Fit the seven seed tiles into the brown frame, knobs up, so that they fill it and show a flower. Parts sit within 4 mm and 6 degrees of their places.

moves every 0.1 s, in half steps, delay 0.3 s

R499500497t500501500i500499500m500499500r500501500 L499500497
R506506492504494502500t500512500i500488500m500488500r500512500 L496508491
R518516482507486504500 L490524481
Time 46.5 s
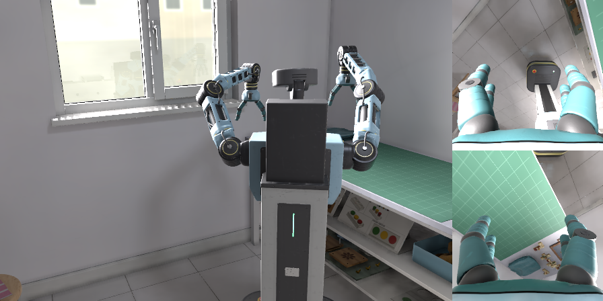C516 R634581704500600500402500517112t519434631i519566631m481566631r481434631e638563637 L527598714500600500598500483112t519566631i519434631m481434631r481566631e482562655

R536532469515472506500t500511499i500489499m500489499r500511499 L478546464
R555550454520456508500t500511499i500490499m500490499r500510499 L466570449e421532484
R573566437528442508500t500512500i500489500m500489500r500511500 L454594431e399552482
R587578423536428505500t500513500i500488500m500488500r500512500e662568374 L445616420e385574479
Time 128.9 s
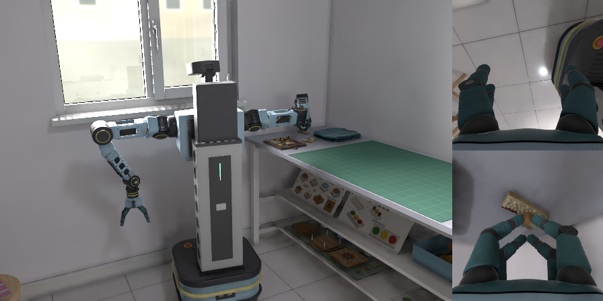C516 R622648876516588544406500535011t519487631i519514631m481506631r481491631e595611778 L377731719500600500597500526112t519566631i519434631m481434631r481566631e355608693

Rt500507497i500491497m500490495r500508496
Rt500509496i500488495m500487493r500511494
hold
R499490497t500507498
R499480497500498500500m500488495
R495462488500488500500
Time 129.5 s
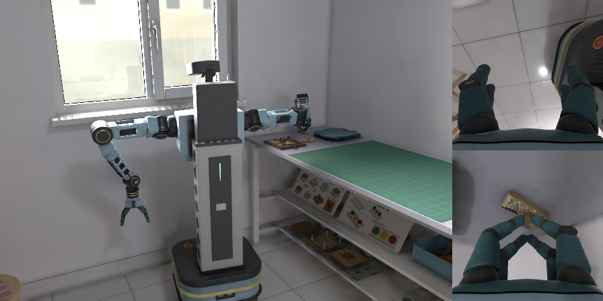C516 R622648876516588544406500535007t519489631i519513631m481505631r481493631e595611778 L377731719500600500597500526112t519566631i519434631m481434631r481566631e355608693

R489450478500472500500t500507497
R481444459500450500500
R474446442500428500500
R467460424500406500500e517456432
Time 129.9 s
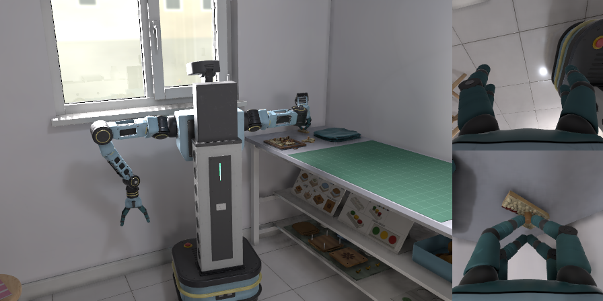C516 R622646875515588544406500533007t519489631i519513630m481504631r481493631e595611778 L377731719500600500597500526112t519566631i519434631m481434631r481566631e355608693

R460476412499392502500
R457490404499382502500
R458496399501378503500
R457498397501376503500
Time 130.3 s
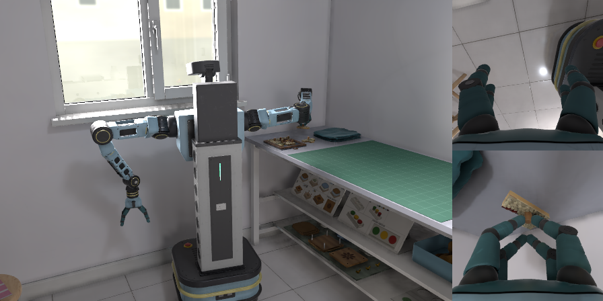C516 R619638868501589546400501500007t519490631i519513630m481504631r481493631e597604770 L377731719500600500597500526112t519566631i519434631m481434631r481566631e355608693

R458498395501376503500
R459498393498374504500
R461498392498374504500
R461498392498374504500
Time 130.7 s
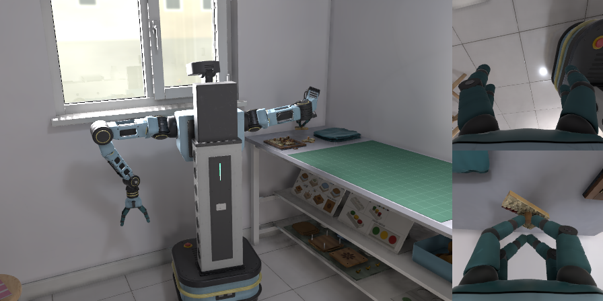C516 R611637852473589537420501440007t519490631i519513630m481504631r481493631e599600762 L377731719500600500597500526112t519566631i519434631m481434631r481566631e355608692

R464498391499374502500e502502492
R465498389499376502500e501490485
R467498390497376501500e496468478
R468498391497376501500e488438471
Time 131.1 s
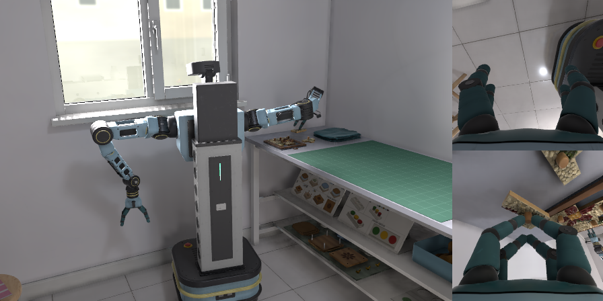C516 R605637835455589512475501403007t519490631i519513630m481504631r481493631e599599759 L377731719500600500597500526112t519566631i519434631m481434631r481566631e355608692

R471498395497378501500e481420468
R474502406497388501500e476420467
R479506419496406503500e472424472
R484512440496428503500e474438480
